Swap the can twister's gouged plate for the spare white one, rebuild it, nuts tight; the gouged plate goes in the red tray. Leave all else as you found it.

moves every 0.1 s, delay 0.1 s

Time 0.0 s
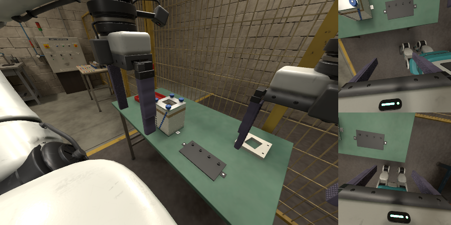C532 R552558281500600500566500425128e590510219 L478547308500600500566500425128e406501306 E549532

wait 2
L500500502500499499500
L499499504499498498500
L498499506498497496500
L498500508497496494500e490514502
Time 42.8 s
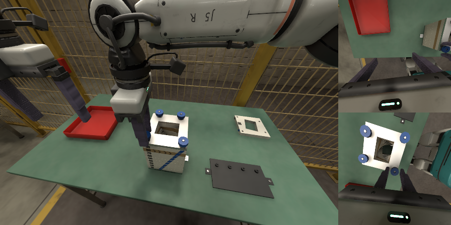C540 R482575300500600500486500401040e557506288 L426560305500600500600500496128e374519258 E501541

R500500500500548500475
R500500500500530500500
hold
hold
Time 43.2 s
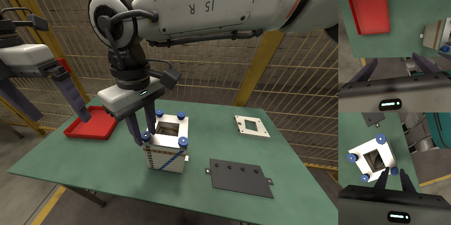C540 R482575300500600500435500424040e556500285 L426560305500600500600500496128e374519258 E501541

hold
hold
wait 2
R500499500500478500500
R500498500500455500500
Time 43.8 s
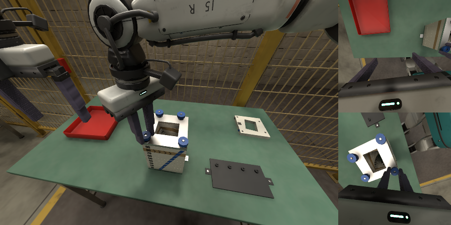C540 R482575300500600500439500421029e556500285 L426560305500600500600500496128e374519258 E501541

R500498500500447500500
R500497500500447500500e501511506
R500496500500447500500
R500496500500447500500
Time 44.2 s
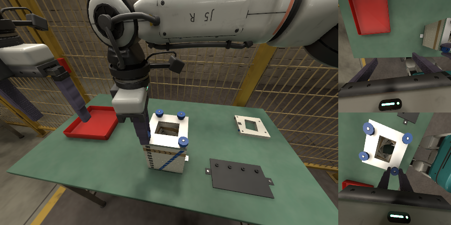C541 R482574300500600500513500401029e557506288 L426560305500600500600500496128e374519258 E501541

R500496500500447500500
R500496501500447500500
R500496501500447500500
R500496501500447500500e500507503
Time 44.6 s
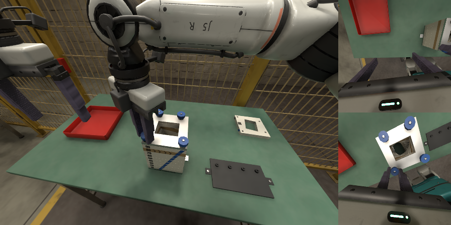C540 R483574300500600500580500441029e557512291 L426560305500600500600500496128e374519258 E501541

R500496501500447500500
R499496501500447500500
R499496501500447500500
R499496501500447501500
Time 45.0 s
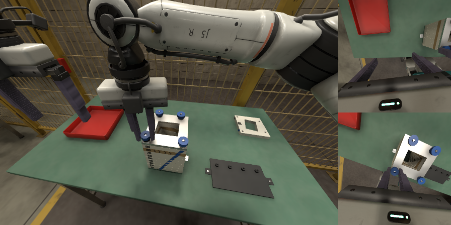C540 R483574300500600500600500507029e557517293 L426560305500600500600500496128e374519258 E501541

R499496501500446501500
R499496501500450501500
R498496501501469501500
hold
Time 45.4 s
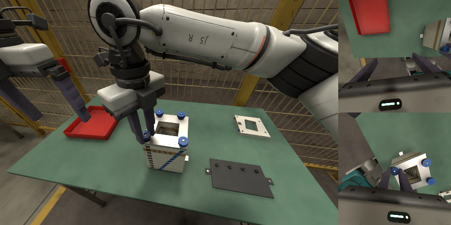C540 R483574300500600500561500579029e556521295 L426560305500600500600500496128e374519258 E501541

R499500500500498500500
hold
hold
R499490500500504500500
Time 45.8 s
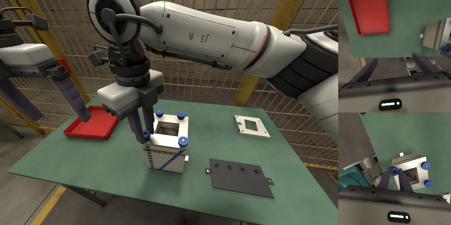C540 R483573300500600500558500582029e556522295 L426560305500600500600500496128e374519258 E501541

R502480500500510500500e501484495
R515481497501523500500e517474491
R532488494500537500500e534475490
R550495491499547500500e550483489
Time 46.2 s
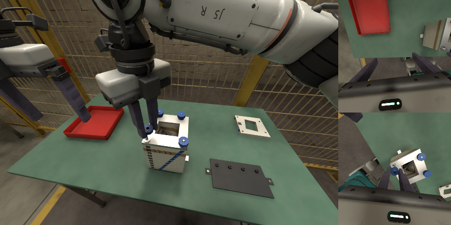C540 R487567299500600501576499565029e559515293 L426560305500600500600500496128e374519258 E501541

R560501489499552500500e560490486
R562505488499552500500e562494481
R559507489499549499500e556497478
R546511491498541499500e543501481
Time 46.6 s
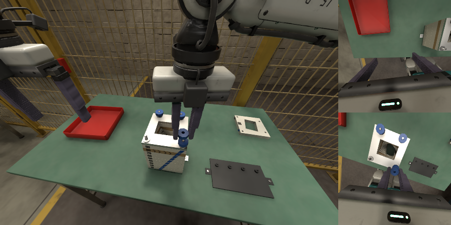C540 R512567295499600501600501494029e584510286 L426560305500600500600500496128e374519258 E501541

R533519494498535499500e531504486
R528534495499539499500e528511489
R530548495500547499500e530522491
R532555494500552500500e531524488
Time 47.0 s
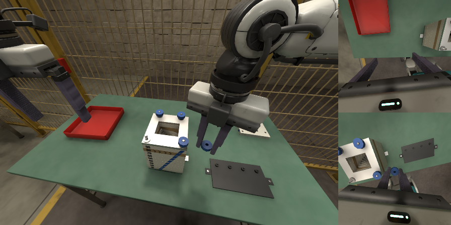C540 R527579292500600500579500438029e600512279 L426560305500600500600500496128e374519258 E501541

R533556494500554500500e529522486
R533556494500555500500e529523484
R531556494500553500500
R523551495500546500500
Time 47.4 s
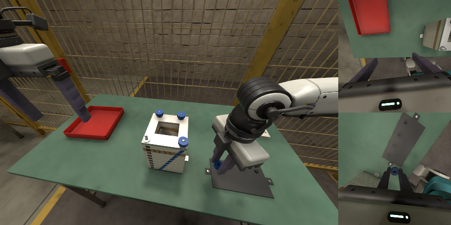C540 R542604289500600500509500400029e613523273 L426560305500600500600500496128e374519258 E501541

R514543497501538500500
R507530499501522499500
R502517500500507500511
R500507500
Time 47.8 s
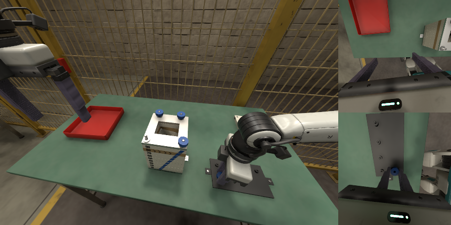C540 R547620288500600500465500406029e617532271 L426560305500600500600500496128e374519258 E501541

R500502500
hold
hold
hold
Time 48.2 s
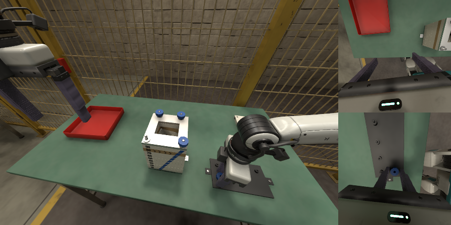C540 R547621288500600500465500406040e618533271 L426560305500600500600500496128e374519258 E501541

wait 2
R500489500
R499476501500503500503e500485496
R496464504500518500500
R492456508500534499500
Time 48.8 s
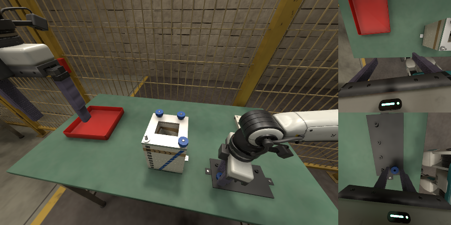C540 R547616288499600500463500407040e618530270 L426560305500600500600500496128e374519258 E501541

R485452514500546500500
R479452520500552500500e478469510
R476452523499555500500e473466511
R476452523499555500500e472467508
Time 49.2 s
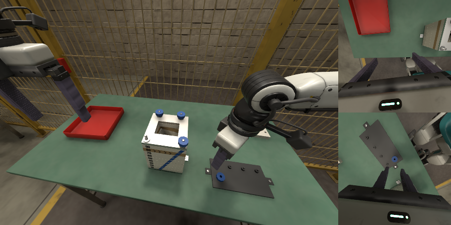C540 R541596294500600501415500447043e612519272 L426560305500600500600500496128e374519258 E501541

R476452523500555500500
R475454524500555500500
R471463528500555500500
R467473532500555500500
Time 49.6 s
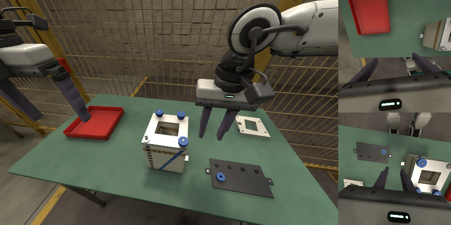C540 R530575304500600500404500528043e599505275 L426560305500600500600500496128e374519258 E501541

R464484535501554500500e451480510
R463493535501552500500
R472505527501545500500
R484516517501535500500
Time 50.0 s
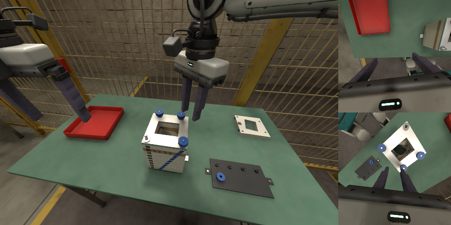C540 R515567319500600499454500589043e579497280 L426560305500600500600500496128e374519258 E501541

R493521509501519500500
R498520503501506500472
R500513500
R501505500500500501500
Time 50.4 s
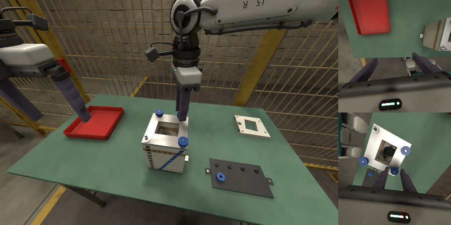C540 R510574323501600500486500599043e572499283 L426560305500600500600500496128e374519258 E501541

hold
hold
hold
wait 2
R501500500500477500500
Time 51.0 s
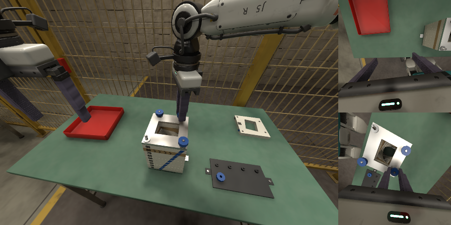C540 R511576324500600500486500599027e573499283 L426560305500600500600500496128e374519258 E501541

R501500500500454500500
R500500500500445500500
R500500500500445500500
R500500500500445500500
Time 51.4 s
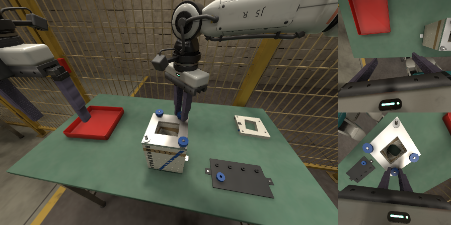C540 R511576323500600500445500583027e575503285 L426560305500600500600500496128e374519258 E501541

R500500500500445500500e502509505
R500500500500445500500
R500500500500444500500
R499500500500444500500
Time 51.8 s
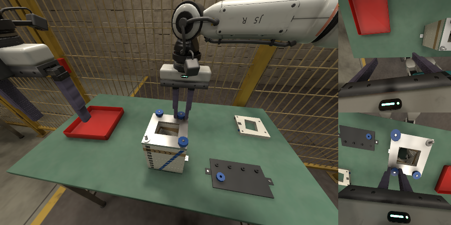C540 R511576323500600500400500505027e577508287 L426560305500600500600500496128e374519258 E501541

R499500500500445500500
R499500500500445500500
R499500500500445500500
R499500500500445500500e500507503
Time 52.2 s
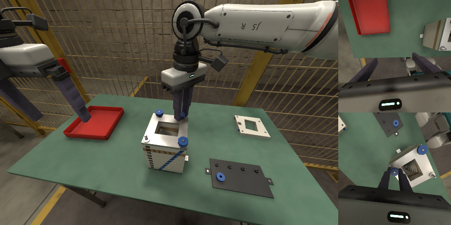C540 R511576323500600500429500429027e578513290 L426560305500600500600500496128e374519258 E501541

R499500500500444500500
R499500500500444500500
R499500500500445500500
R498500500500445500500
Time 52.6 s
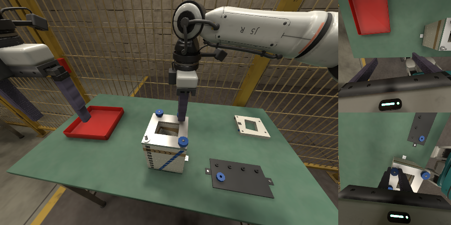C540 R511575324500600500495500400027e578517291 L426560305500600500600500496128e374519258 E501541

R498500499500444500500
R499500499500444500500e499505502
R499500499500445500500
R499500499500445500500
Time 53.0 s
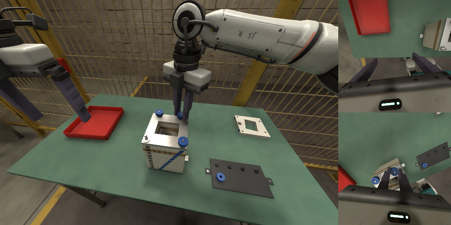C541 R511575324500600500578500437027e578520292 L426560305500600500600500496128e374519258 E501541

R499500499500444500500
R499500499500444500500
R499500499500445500500
R499500499500445500500
